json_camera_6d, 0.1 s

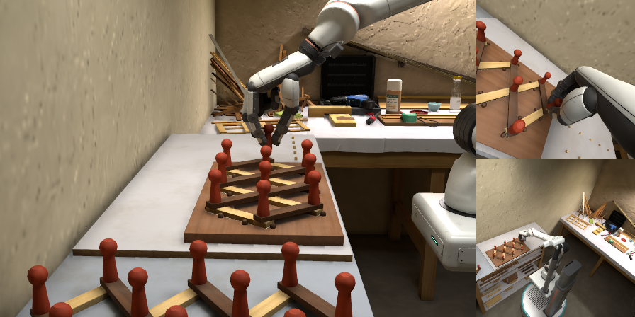R 68 -49 1237, -5 96 28, -100 -6 4, 5, tips 22 52 176, 34 80 178, 8 76 177, -14 61 79, -31 59 72. Base. Camera 363, -1 -97 -25
{"arm": {"position": [0.068, -0.049, 1.237], "rotation": [-0.058, 0.273, -0.960, -0.997, -0.063, 0.042], "gripper": 0.005, "thumb": [0.022, 0.052, 0.176], "index": [0.034, 0.080, 0.178], "middle": [0.008, 0.076, 0.177], "ring": [-0.014, 0.061, 0.079], "little": [-0.031, 0.059, 0.072]}, "base": [0.000, 0.000, 0.000]}

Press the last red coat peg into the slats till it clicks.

{"arm": {"position": [0.068, -0.048, 1.238], "rotation": [-0.058, 0.272, -0.961, -0.997, -0.064, 0.043], "gripper": 0.000, "thumb": [0.020, 0.068, 0.171], "index": [0.032, 0.070, 0.174], "middle": [0.008, 0.069, 0.174], "ring": [-0.015, 0.061, 0.079], "little": [-0.030, 0.059, 0.073]}, "base": [0.000, 0.000, 0.000]}
